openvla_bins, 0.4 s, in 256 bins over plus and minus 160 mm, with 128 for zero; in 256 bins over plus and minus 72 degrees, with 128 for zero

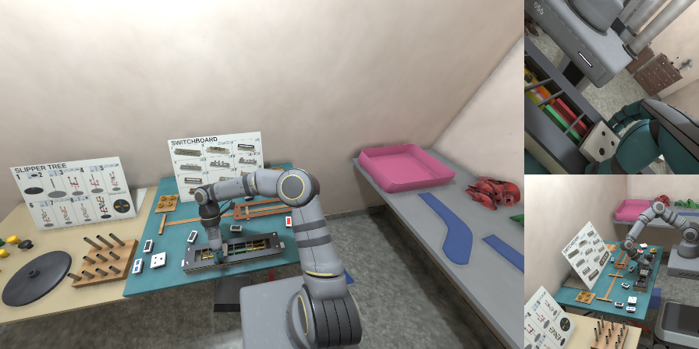R -150 273 631, 1 73 68, 18 67 -72, 56, tips 13 5 104, 17 73 105, 3 73 105. Base. Head -10 44. Camera 694, 0 -72 -69

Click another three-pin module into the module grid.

122 115 115 128 132 132 173 128 128 128 128 128 128 128 128 128 128 128 128 128 128
